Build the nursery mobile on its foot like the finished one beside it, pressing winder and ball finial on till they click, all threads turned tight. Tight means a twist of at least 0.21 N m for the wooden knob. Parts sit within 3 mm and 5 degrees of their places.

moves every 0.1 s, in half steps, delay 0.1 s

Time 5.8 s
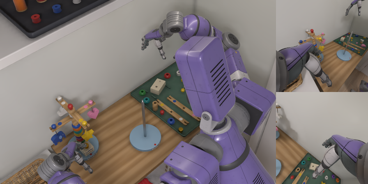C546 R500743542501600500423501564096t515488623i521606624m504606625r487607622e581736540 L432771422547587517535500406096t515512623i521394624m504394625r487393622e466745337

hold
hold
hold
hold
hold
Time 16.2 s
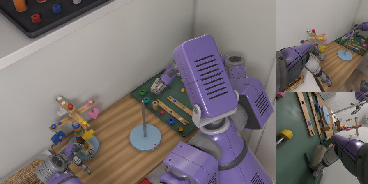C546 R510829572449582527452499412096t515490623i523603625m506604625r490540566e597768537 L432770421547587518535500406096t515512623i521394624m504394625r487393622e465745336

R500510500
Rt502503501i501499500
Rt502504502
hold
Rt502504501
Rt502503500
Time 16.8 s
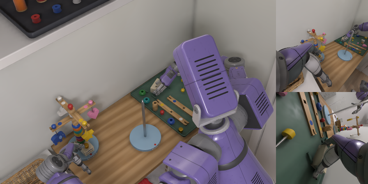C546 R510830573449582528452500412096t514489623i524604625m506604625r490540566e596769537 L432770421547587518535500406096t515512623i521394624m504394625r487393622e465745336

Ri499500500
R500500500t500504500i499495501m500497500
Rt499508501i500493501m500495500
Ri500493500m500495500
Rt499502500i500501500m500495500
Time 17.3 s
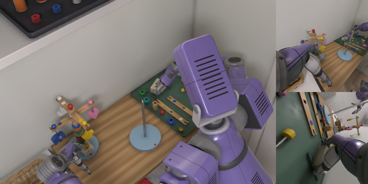C546 R510831572449582527452499412089t516496624i524600625m506601625r490540566e596769537 L432770421547587518535500406096t515512623i521394624m504394625r487393622e465745336

Ri500502500m500495500
Rt500501500i500499500m501500500
Rt500512501i500491501m500496500r500501499
Rt501523501i499487501m500491500r500500497
R500496500t501529500i499486502m500486500
R500476500r500500497
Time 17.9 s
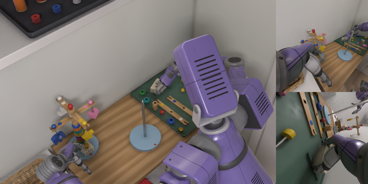C546 R510831572449582527452499412081t515500624i524597625m506597625r490540564e596769537 L432770421547587518535500406096t515512623i521394624m504394625r487393622e465745336

R499450497t501528498i499484501m500485499r500500497
R496426479500510500500t501528499r500500497e540458503
R492416455500522500500r500500497e559448500
R490416434500530500500
R489424423500534500500r500501497
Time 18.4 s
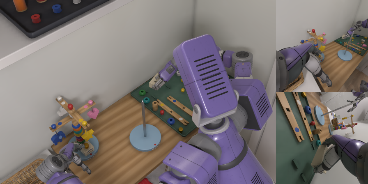C546 R509817568452582532445500416080t516501624i524596625m507596625r490540560e604762537 L432770421547587518535500406096t515512623i521394624m504394625r487393622e465745336

R486428419498536499500
R485428416497536501500
R485428416497536501500r500501499
R486428419497536501500
R486426419497538501500
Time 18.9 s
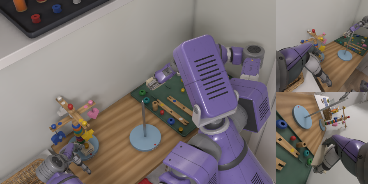C546 R506796546466582546420500440080t516501624i524596625m507596625r490542557e614752535 L432770421547587518535500406096t515512623i521394624m504394625r487393622e465745337

R483426420499540502500r499501499
R484430423500538500500
R484428423500538500500
R486428424500538500500e395474519
R486428424497538501500
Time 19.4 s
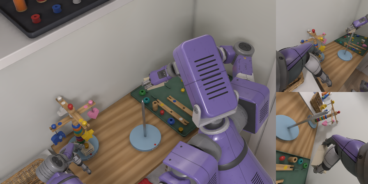C546 R503779528481582555405500468080t516501624i524596625m507596625r489543556e602750539 L432770421547587517535500406096t515512623i521394624m504394625r487393622e465745337

R485428421498540499500
R484432423498538499500
R483436426500538500500e366418471
R485444432501538498500e387400458
R484456438501538498500e404396446
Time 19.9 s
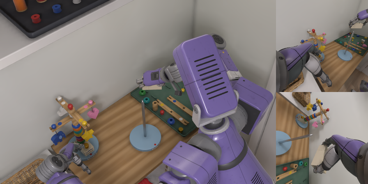C546 R499759506502582557400499506080t516501624i524596625m507596625r489543556e568737539 L432770421547587517535500406096t515512623i521394624m504394625r487393622e465745336

R481468443498536499500e421408441 Le500502500
R480480452498538499500e434422437
R480488456500538500500e441434436
R480498461500536500500e449446438
R479504464500536500500e454450436
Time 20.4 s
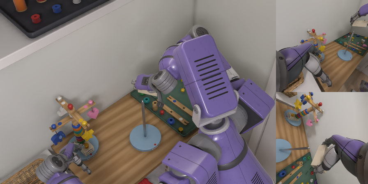C546 R495753492522582553408500539080t516501624i524596625m507596625r489543556e547714524 L432770421547587517535500406096t515512623i521394624m504394625r487393622e465746337

R478514470500538500500e458460437
R478520475500538500500e462472443
R479524478500534500500e463482446
R480524482500530500500e471484452
R486518487499520502500e481486463
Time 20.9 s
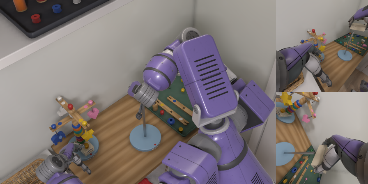C546 R490757485539582543426500567080t516501624i524596625m507596625r489543556e536705508 L432770421547587517535500406096t515512623i521394624m504394625r487393622e465746337

R492512494499514502500e489490475
R496504498e499488487
R500504500e502488490
R501500498500500500500e505486489
Re505486489
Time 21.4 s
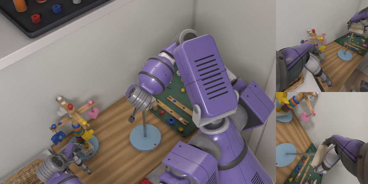C546 R488760484542582539432500573080t516501624i524596625m507596625r489543556e533701502 L432770421547587518535500406096t515512623i521394624m504394625r487393622e465746337

R500500500
hold
hold
hold
R501508503501500498500e500496496
R505518504502500496500e500494491
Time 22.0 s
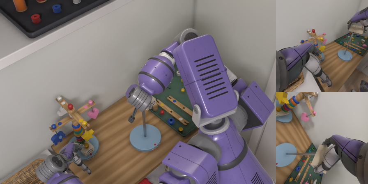C546 R488760484542582539432500574080t516501624i524596625m507596625r489543556e534700500 L432770421547587518535500406096t515512623i521394624m504394625r487393622e465746337

R505522504e498494490
R502520501e498496490
R500516500m499486500e497498492
R500516500
hold
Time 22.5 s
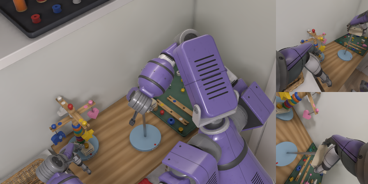C546 R489765484543581539432501574080t516501624i524596625m506596625r489543556e534699498 L432770421547587517535500406096t515512623i521394624m504394625r487393622e465746337

R500504500
hold
hold
hold
R501522498
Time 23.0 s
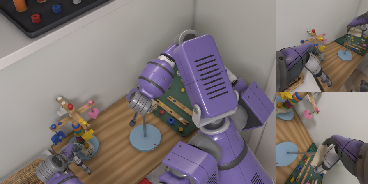C546 R489766484543581539432500574080t516501624i524596625m506596625r489543556e533699499 L432770421547587518535500406096t515512623i521394624m504394625r487393622e465746337

R501548498
R500568500
R500574500
R500578500e467556509
R500578500e469564515
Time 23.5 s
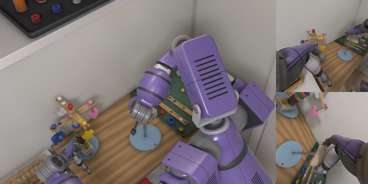C546 R489780484543581540432500573080t515501624i523596625m505596626r489542555e528705499 L432770421547587518535500406096t515512623i521394624m504394625r487393622e465746337

R501584503e469580519
R501582503500498500500e473590525
R502580501e479590523 Le500496500
R502580501e486584518
R501580503e490582513
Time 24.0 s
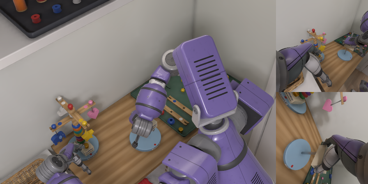C546 R489801484544580541432500573080t515501624i523596625m505596626r489542555e521726503 L432770421547587518535500406096t515512623i521394624m504394625r487393622e465746337

R502584501e491586509
R502578501e498582510
R501572503e503578508
R501564503e506568507
R501552503e505550502
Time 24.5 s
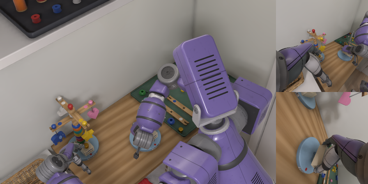C546 R489820484544580541432500573080t515501624i523596625m505596626r489543555e519747505 L432770421547587518535500406096t515512623i521394624m504394625r487393622e465745336

R501534503
R501520503
R501510503
R501504503
hold
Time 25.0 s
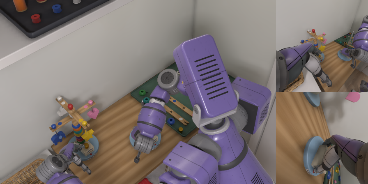C546 R489828484543580541432500573080t515501624i523596625m505596626r489543555e519755504 L432770421547587518535500406096t515512623i521394624m504394625r487393622e465745336

hold
R504502502497490501500
R506502501497478501500
R509502500498472499500
R509502500498472499500
R509502500497472501500
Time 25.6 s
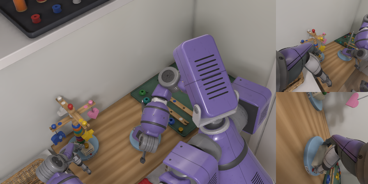C546 R490828484537580547421500562080t515501624i522596625m505596626r489543555e520753506 L432770421547587518535500406096t515512623i521394624m504394625r487393622e465745336

R511502500497472501500
R511502500498470499500e509478515
R511502500500470500500t499528499i502484502m501486499e506476511
R511502500497470501500
R511502500497468501500t495527499
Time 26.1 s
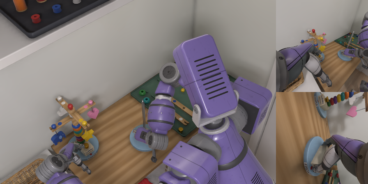C546 R491828485525580554409500542080t518501625i522598625m504596626r489543555e522749509 L432770421547587518535500406096t515512623i521394624m504394625r487393622e465745336

R511502500498468499500e518494523
R511502500500468500500t493527498i502481501m502487499e524506530
R509502500500474500500e523510528
R507502499498480499500e519508522
R504502500498486499500t491528498
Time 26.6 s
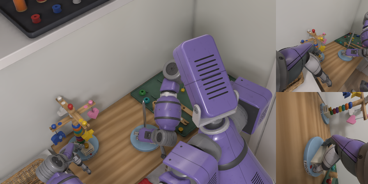C546 R493828485513580558403500522081t519501624i522598625m504595626r489543555e526749514 L432770421547587518535500406096t515512623i521394624m504394625r487393622e465745336

R503500499498492499500
R499500497498504499500
R495500496498516499500
R493500497498522499500t493529498i502484501m502488499
R493500497499524497500
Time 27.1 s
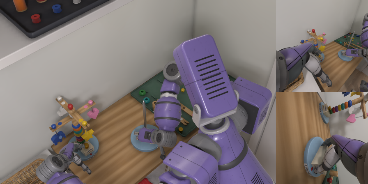C546 R493828484516581556404499529081t514500624i524596625m505595625r489543555e526751514 L432770421547587518535500406096t515512623i521394624m504394625r487393622e465745336

R494500499499520497500
R494500499499514497500t499529499i500485502
hold
hold
Rt502529499m500488500
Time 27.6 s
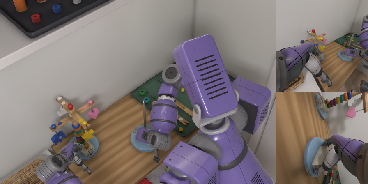C546 R492828484523581554409499541081t511500624i525596625m506595625r489543556e524755512 L432770421547587518535500406096t515512623i521394624m504394625r487393622e465745336

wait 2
Rt501515501i500493501m500494500
Rt499500500i500499500m500499500
Rt499499500i500501500m500501500
Rt500499500i500502500m500502500
Rt500499500i501502500m500503500
Rt500498500i501503500m500503500
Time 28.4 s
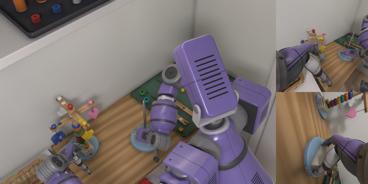C546 R492828484523581554409500541086t512497624i524598625m506597625r489543556e524755512 L432770421547587518535500406096t515512623i521394624m504394625r487393622e465745336

Rt501494500i500503500m500505500r500499504
R500500500t502495500i499503500r501498506
Rt503498500i499504499m500502500r501498508
Ri499502500r501497504
R497490492i500499500r500499504
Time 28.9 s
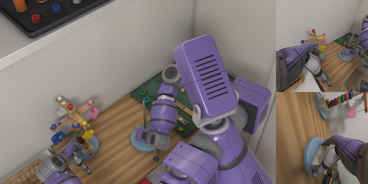C546 R492828484524581553409500541096t514492624i524603625m506602625r490540563e524755512 L432770421547587518535500406096t515512623i521394624m504394625r487393622e465745336

R492474479500498500500r500500504
R489462471499490502500r500501503
R493458471497478503500r500501501e496464498
R499462478494468504500e506456511
R504470486494464504500
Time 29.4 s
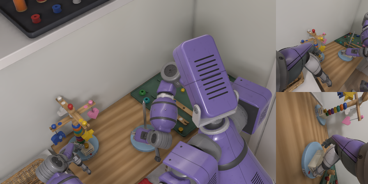C546 R490820478517582554405499531094t514492624i524601625m506602625r490540566e523750511 L432770421547587518535500406096t515512623i521394624m504394625r487393622e465745336

R506476492492462503500
R506476496492462503500
R506478496492462503500
R506480496492464503500
R506480496492462503500e545464536
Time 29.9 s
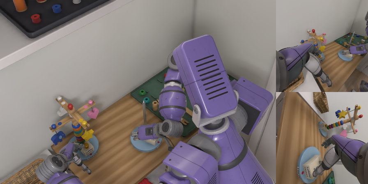C546 R490814476496586551400497497094t514492624i524601625m506602625r490540566e530741519 L432770421547587518535500406096t515512623i521394624m504394625r487393622e465746336

R507478499493462501500
R508478497491464500500
R508482497491464500500
R507482499491462500500
R507480499492462499500
